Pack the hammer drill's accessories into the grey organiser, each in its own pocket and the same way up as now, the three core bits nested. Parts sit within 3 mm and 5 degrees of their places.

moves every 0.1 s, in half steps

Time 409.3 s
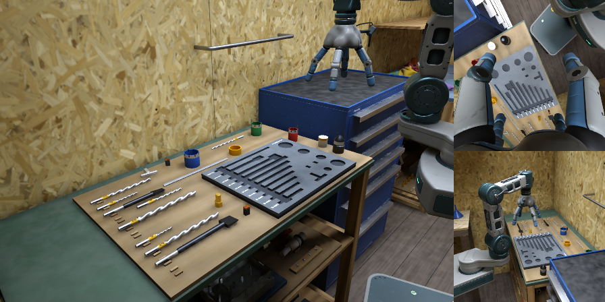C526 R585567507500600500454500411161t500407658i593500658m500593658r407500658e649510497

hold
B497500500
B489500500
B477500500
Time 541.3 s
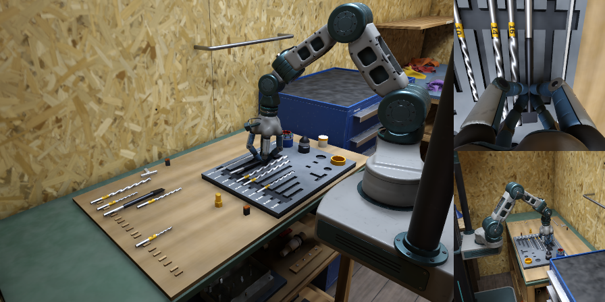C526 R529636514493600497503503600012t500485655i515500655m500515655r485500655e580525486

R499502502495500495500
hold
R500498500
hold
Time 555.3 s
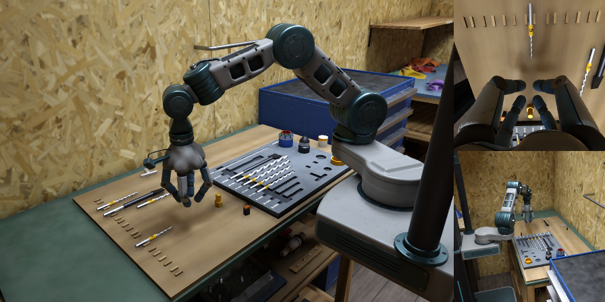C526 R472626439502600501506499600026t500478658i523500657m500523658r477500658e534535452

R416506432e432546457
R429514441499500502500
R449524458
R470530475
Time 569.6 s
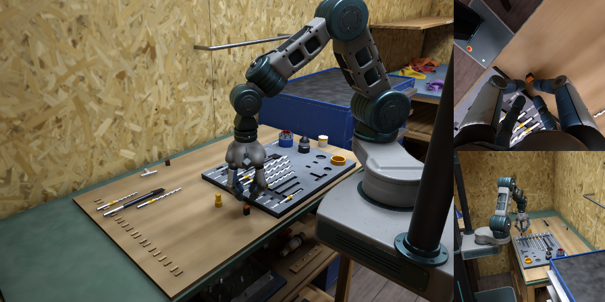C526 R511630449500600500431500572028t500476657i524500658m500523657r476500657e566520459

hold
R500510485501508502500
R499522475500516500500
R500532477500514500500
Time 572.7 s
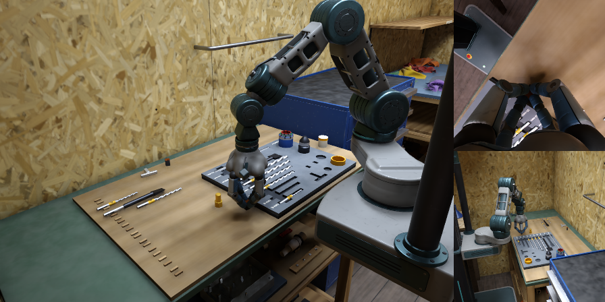C526 R512634447500600501440500580006t500488657i514500658m500512657r485500658e565521458

R555466555504528501500
R571480573506538500500
R580492583510548499500
R583498587510556499500
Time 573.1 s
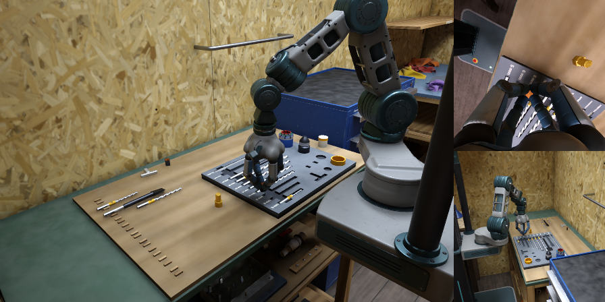C526 R526629461500600505463496593006t500488657i514500658m500512657r485500658e580516462

R582500585511562501500
R580500585513564502500
R580500583514564504500e558496500
R579500581514562504500i480500489m499483491e556498499
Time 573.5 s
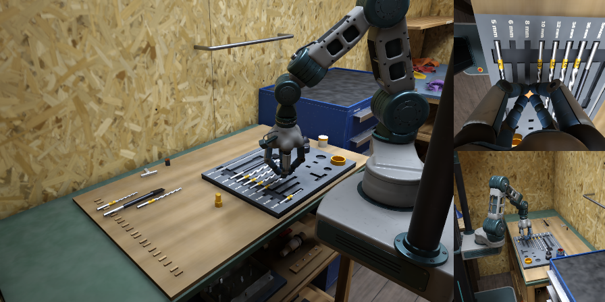C526 R543629479502599513508487599006t500488657i514500658m500512657r485500658e593514464

R581500581514562506500m499483491
R578500586514562506500m499483491
R580500585513558509500m499483490
R579500581511550509500m499483490
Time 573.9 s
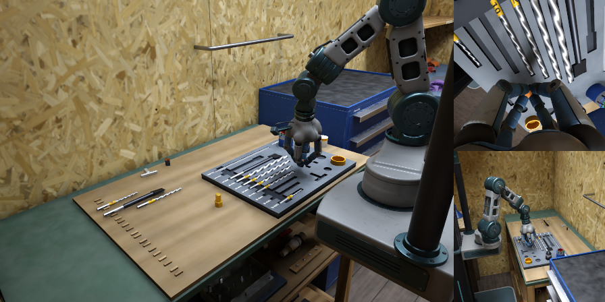C526 R560629497504598520551480584006t500488657i514500658m500512657r485500658e603513464

R571502573510540507500m499483490
R559506562508530506500m499483490
R541514542505520503500m499483490
R526520526504514501500m498483490r519499490
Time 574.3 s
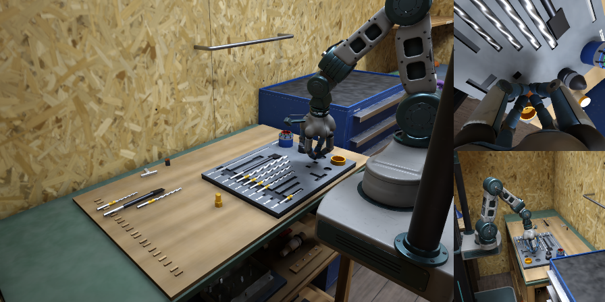C526 R572630509505597524569479569006t500488657i514500658m500512657r485500658e608513466

R510516512i480499489m498483490r519499490
Ri480499489m498483490r519499490
Ri480499489m498483490r519499490
Ri480499489m498483490r519499490
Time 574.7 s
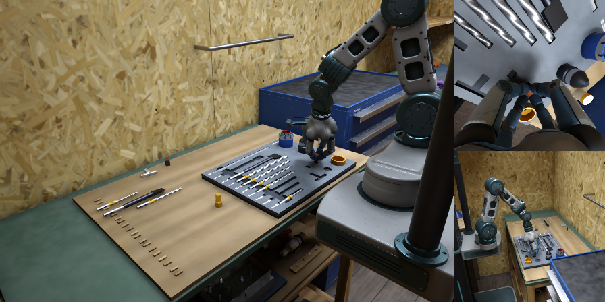C526 R574632512506597525572478566006t500488657i514500658m500512657r485500658e606514467

Ri480499489m498483490r519499490
R498502501i480499489m498483490r519499490
R498508499i480499489m498483490r519499490
R498510499i480499489m498483490r519499490
R499512498i480499489m498483490r519499490
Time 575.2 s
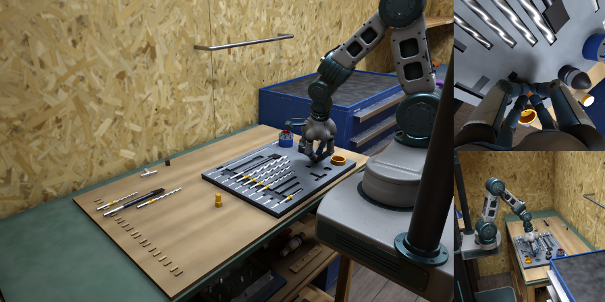C526 R574633512506597525572478566006t500488657i514500658m500512657r485500658e605514467

R501508498496500501500i480499489m498483490r519499489
R499504498490500503500t499511494i480499489m498483490r519499489
R500502500483500505500t499511494i480499489m498483490r519499489
R502502506473500506500i480499489m498483490r519499490
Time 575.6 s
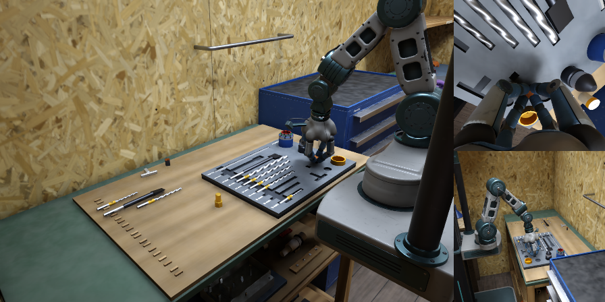C526 R574634511504598519572484567006t500488657i514500657m500512657r485500658e606515469

R501504510469498507500i480499489m497483490r519499490
R501506510473498506500i480499489m497483490r519499490
R500510508481500505500t499510495i480499489m497483490r519499490
R499512504t499510495i480499489m497483490r519499490
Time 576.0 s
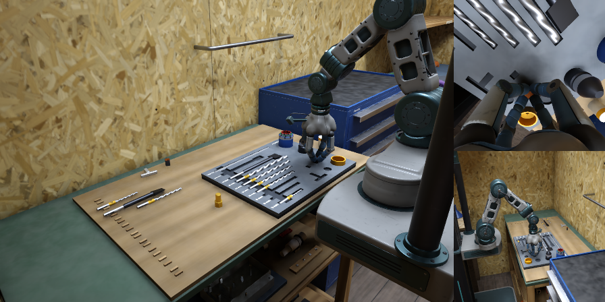C526 R575635513500600501573499569006t500488657i514500657m500512657r484500658e607516475

R499512502t499510495i481499489m497483490r519499489
R500504500t499511494i480499489m497483490r520499489
Rt499511494i480499489m497483490r520499489
Rt499511494i480499489m497483490r519499489
